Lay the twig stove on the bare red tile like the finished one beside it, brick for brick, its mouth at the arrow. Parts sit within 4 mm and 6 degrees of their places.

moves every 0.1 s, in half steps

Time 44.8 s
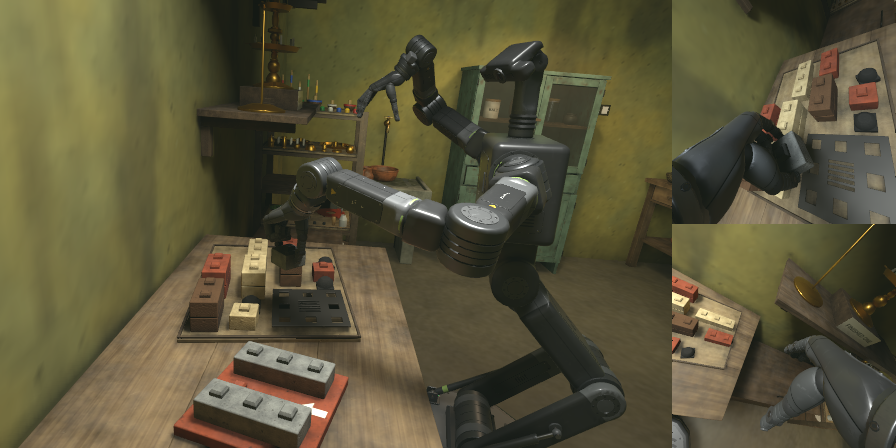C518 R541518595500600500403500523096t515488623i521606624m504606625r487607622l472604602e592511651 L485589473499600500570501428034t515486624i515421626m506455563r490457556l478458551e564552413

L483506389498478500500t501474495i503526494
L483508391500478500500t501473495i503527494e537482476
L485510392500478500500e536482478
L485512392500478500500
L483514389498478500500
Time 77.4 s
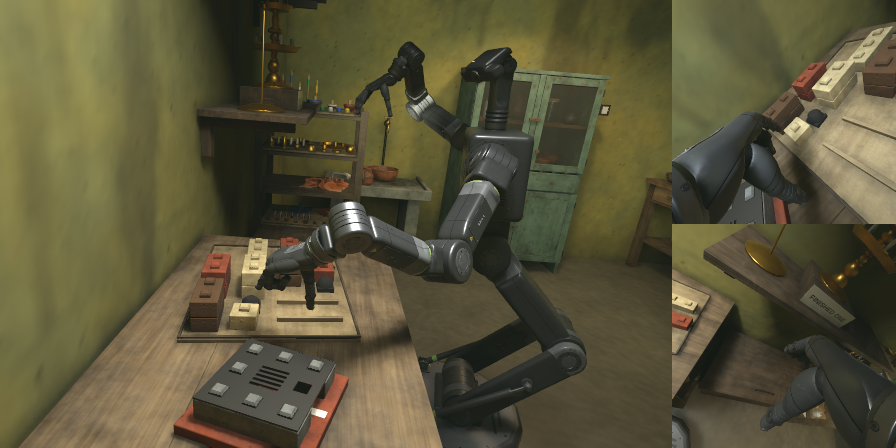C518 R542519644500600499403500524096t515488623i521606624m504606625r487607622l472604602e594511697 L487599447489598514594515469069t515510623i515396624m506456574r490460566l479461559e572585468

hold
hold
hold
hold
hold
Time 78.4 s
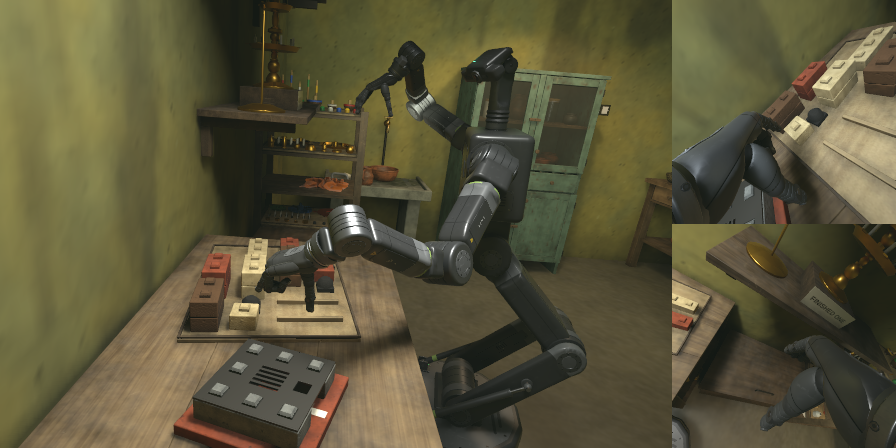C518 R542518642500600500403500524096t515488623i521606624m504606625r487607622l472604602e594511697 L487600446489598515594515469069t515510623i515396624m506456574r490460566l479461559e572585469

hold
hold
hold
hold
L501486502
L501470506
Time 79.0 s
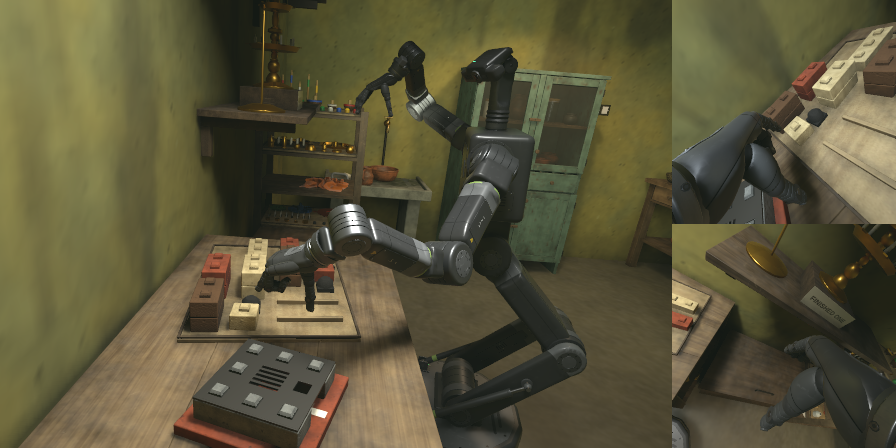C518 R542518642500600500403500524096t515488623i521606624m504606625r487607622l472604602e594511697 L487600446489598515594515469069t515510623i515396624m506456574r490460566l479461559e572585469

L495452521498498500500
L490446543498494500500
L483448572497488497500
L482460596497486495500
L484474613495484495500
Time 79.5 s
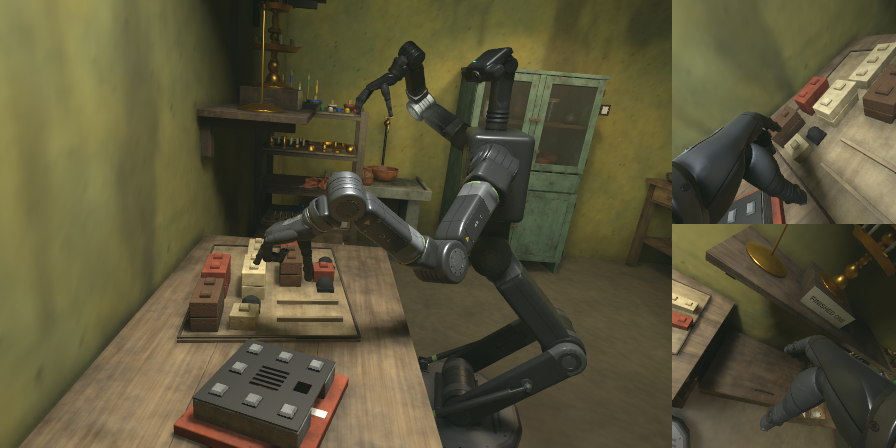C518 R542518642500600500403500524096t515488623i521606624m504606625r487607622l472604602e594511697 L484589459490599512596512475069t515510623i515396624m506456574r490460566l479461559e570586471

L493486619495482497500
L503498622495480497500
L513504620495480495500e495538546
L524510618496480493500e497538549
L533514616497482493500
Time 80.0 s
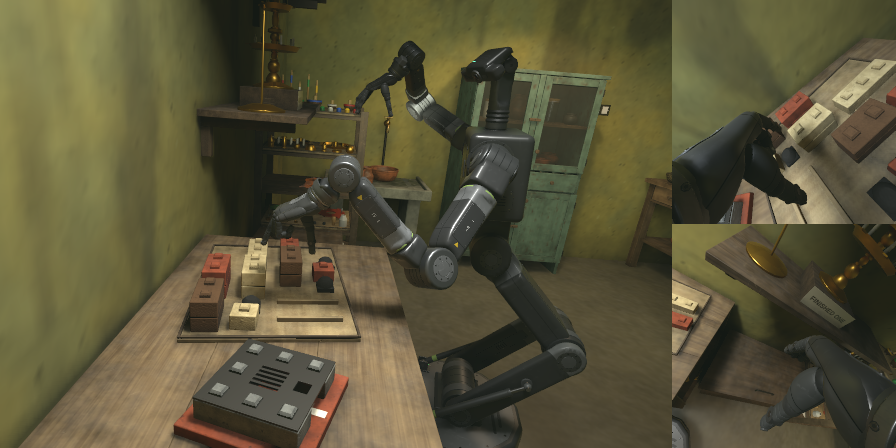C518 R542518642500600500403500524096t515488623i521606624m504606625r487607622l472604602e594511697 L485589489493600505599507491069t515510623i515396624m506456574r490460566l479461559e568595482

L544520613497482493500
L553524607495482495500
L561528598495482495500
L564530589497484493500
L557530573499486494500
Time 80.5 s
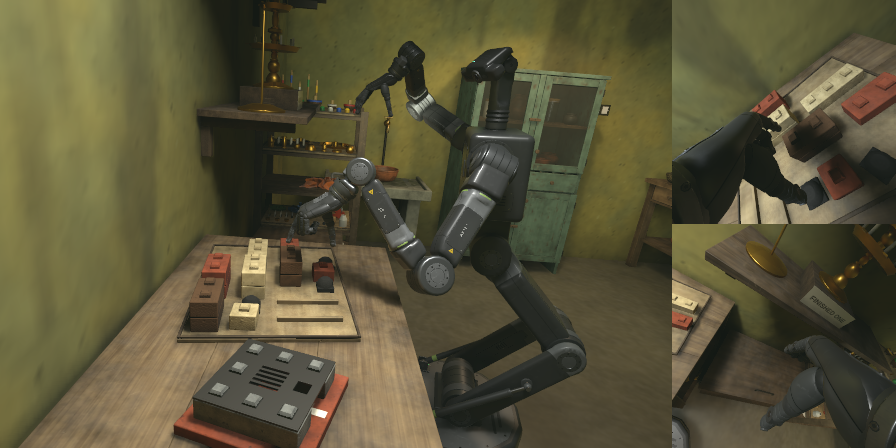C518 R542518642500600500403500524096t515488623i521606624m504606625r487607622l472604602e594511697 L499595515497600501600503507069t515510623i515396624m506456574r490460566l479461559e572604492

L549528556499490496500
L535526537499494496500
L522520521
L510512509500498498500
hold
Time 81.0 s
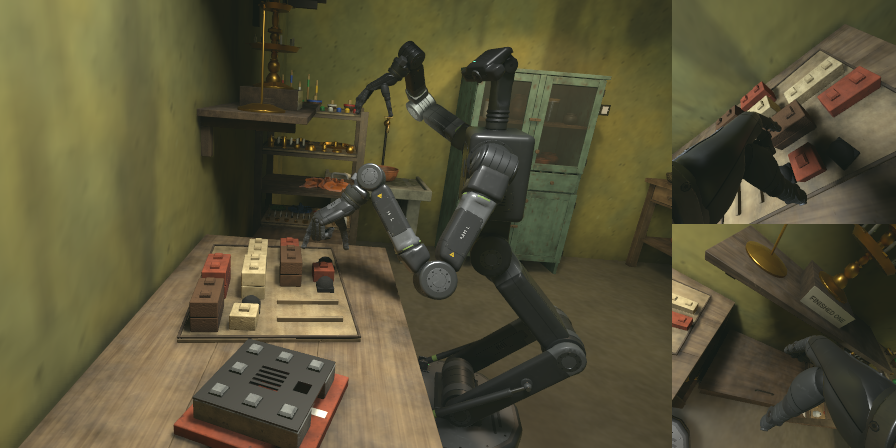C518 R542518642500600500403500524096t515488623i521606624m504606625r487607622l472604602e594511697 L506601523500600500599500513069t515510623i515396624m506456574r490460566l479461559e576609496

L502498500500500500500
L500498500
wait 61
Lt500491501i500509501
Lt500486501i500514501
Lt500493502i500506502
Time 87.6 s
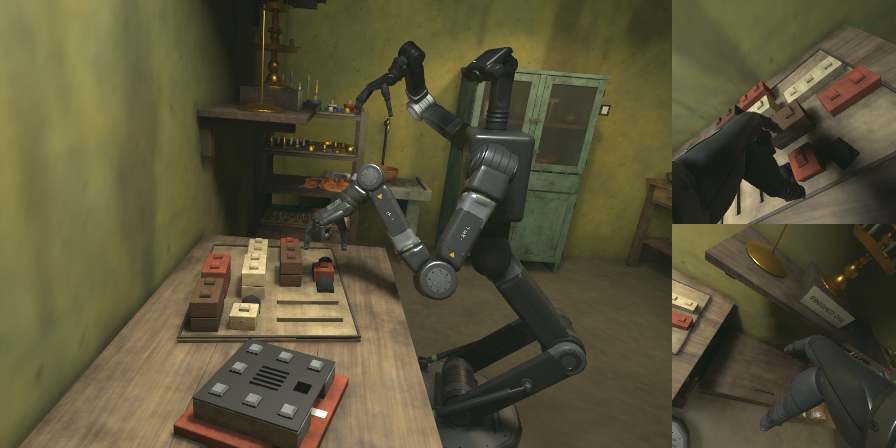C518 R542518642500600500403500524096t515488623i521606624m504606625r487607622l472604602e594511697 L506602523500600500599500513057t515502624i515405625m506456574r490460566l479461559e576609496

Lt501480501i501518501m500500498r500500498l500500499
Lt500497500i500502500m500500501r500500501l500500501
Lt500502499i500502498m500500501r500500501l500500501
Lt500504499m500500501
Lt501486499i501512500m500500498r500500499l500500499
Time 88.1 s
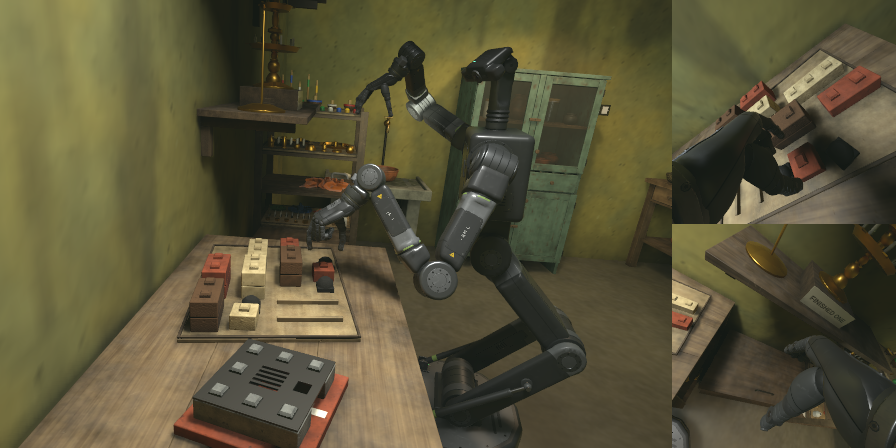C518 R542518642500600500403500524096t515488623i521606624m504606625r487607622l472604602e594511697 L506602523500600500599500513047t515496625i515412625m506456574r490460566l478461560e576609496

Lt500501500i500499500m500500499r499500500l501500500
Lt500503500i500497500m500500501
Lm500500501
hold
L502504500r501500500
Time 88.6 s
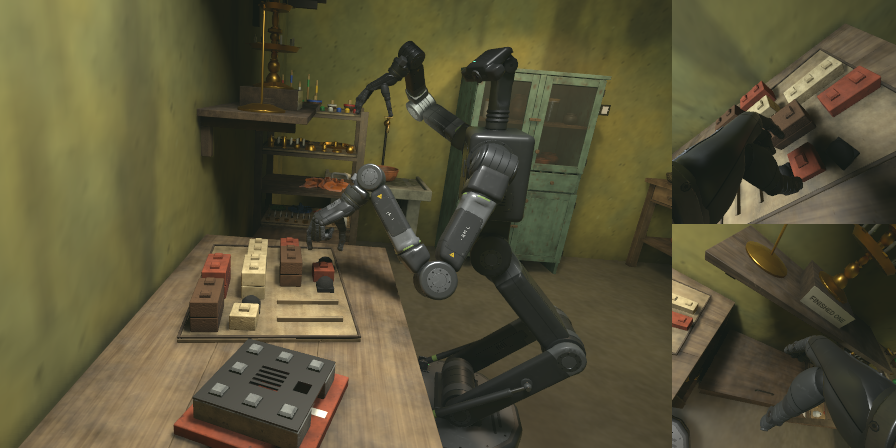C518 R542518642500600500403500524096t515488623i521606624m504606625r487607622l472604602e594511697 L506602523500600500599500513045t515494625i515412626m506456574r489460566l479461560e576609496

L500522498
L500538498
L501544496
L500544498500502502500
L500544498
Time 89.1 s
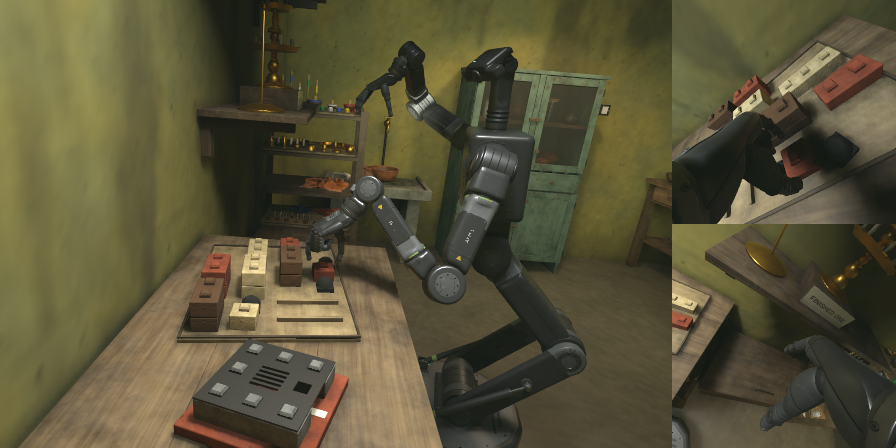C518 R542518642500600500403500524096t515488623i521606624m504606625r487607622l472604602e594511697 L506610523500600500599500512045t515495625i515412626m506456574r490459566l479461560e583611496

L500542500500500500500
L500532500
L502522500
L502512500
hold
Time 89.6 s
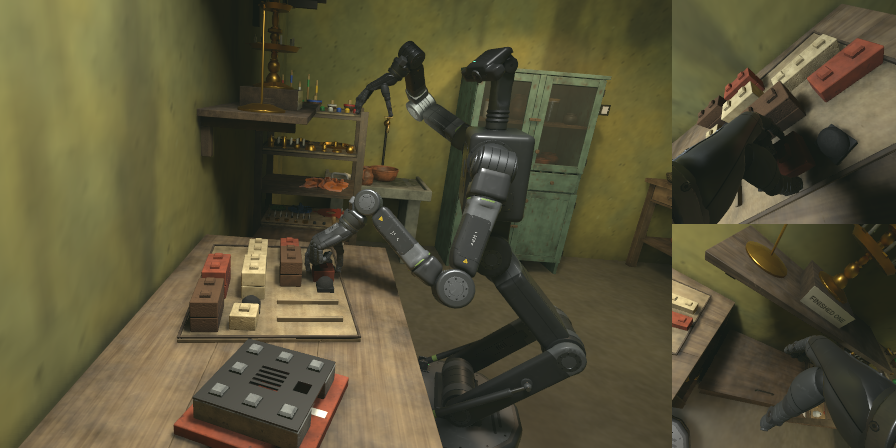C518 R542518642500600500403500524096t515488623i521606624m504606625r487607622l472604602e594511697 L506618523500600500599500512045t515495625i515412626m506456574r491459566l479461560e588613496

L500500500
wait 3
L502500500t500497500i500504500
Lt500492500i500509500
L500500500t500490500i500510500
L500500500t500491500i500504500
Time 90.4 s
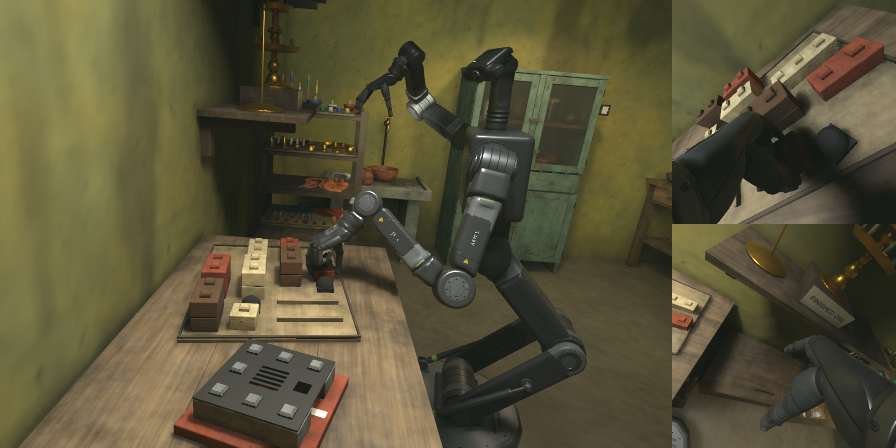C518 R542518642500600500403500524096t515488623i521606624m504606625r487607622l472604602e594511697 L506619523500600500599500512036t515489625i515419626m506456574r491459566l479461560e589613496

Lt500495499i500508499l500500499
L502498500t501476496i502525495m500500497r500500497l500500498
L500496500t503460488i505541486l500500497
L500492500t504455485i506544483m500500497r500500497
L500482500t504455485i506544483m500500497r499500497l501499497
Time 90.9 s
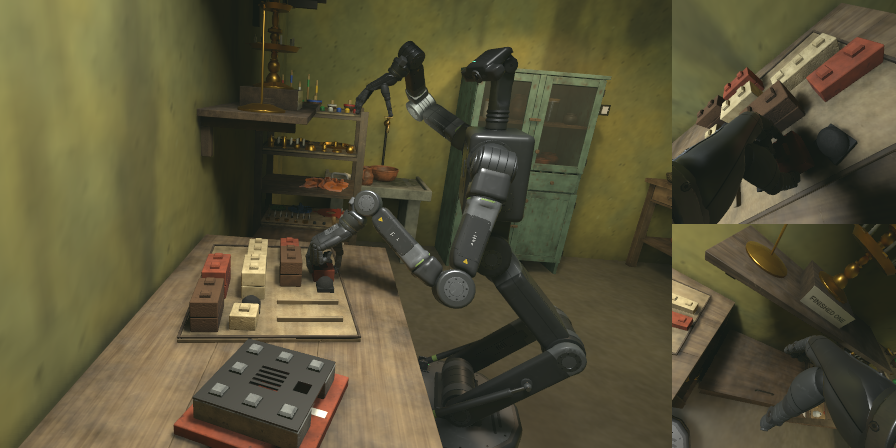C518 R542518642500600500403500524096t515488623i521606624m504606625r487607622l472604602e594511697 L506618523500600500599500512032t515486624i515421625m506456571r491460563l479461557e588613496

L502470499t503460488i506541486m500500497
L507454487t502467492i503536490m500500497r500500497l501499498
L513440472t502474494i502529493m500500497r500499497l500500498
L520434447500498500500t502481497i503522496m500500497l500500498
L528440422500494500500t501486498i502517498m500500497r500499497l500500498
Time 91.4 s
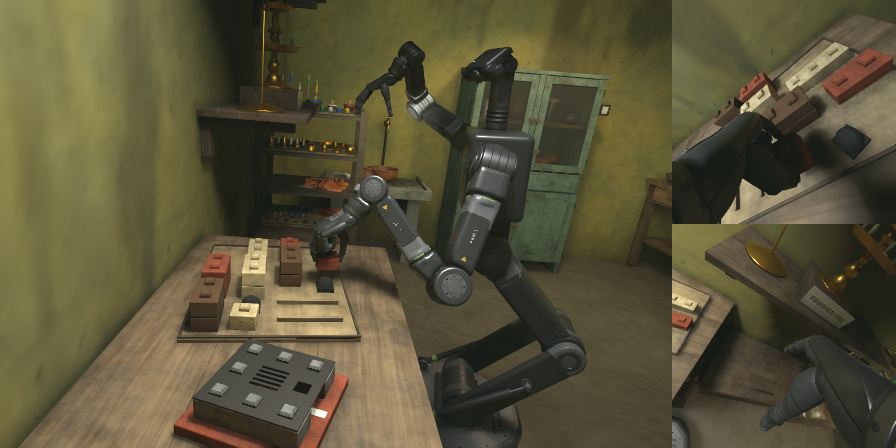C518 R542518642500600500403500524096t515488623i521606624m504606625r487607622l472604602e594511697 L509606515500600500599500513034t515487624i515421625m506456566r490459559l479460553e584611493

L532450405500492500500t501489499i502513499m500500497l500499498
L535460395500490500500m500499498r500499498
L532468388500486500500t501482498i502518497l500499499e539470429
L528474387498482500500t501473495i502525494r499499499e549456413
L520476388498480500500t502469493i503529492e543460430
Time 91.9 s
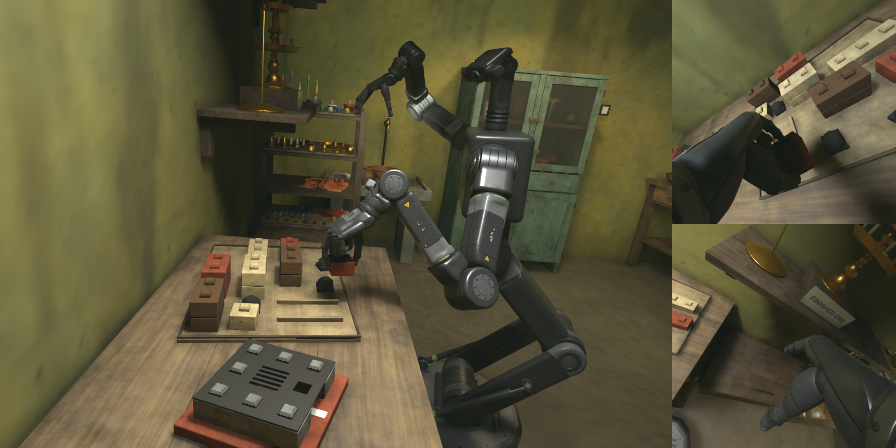C518 R542518642500600500403500524096t515488623i521606624m504606625r487607622l472604602e594511697 L516598488500600500597500525034t515488624i515422625m506455563r490458556l478459551e592604477

L514478386498478500500t502470494e532474460
L510484385500474500500t502471494i503527493e519484478
L506486386500470500500t502472495i502527494m500500499
L502488385498466500500t502474495i502525494
L496490386498464500500t502475496i503524495l500499500
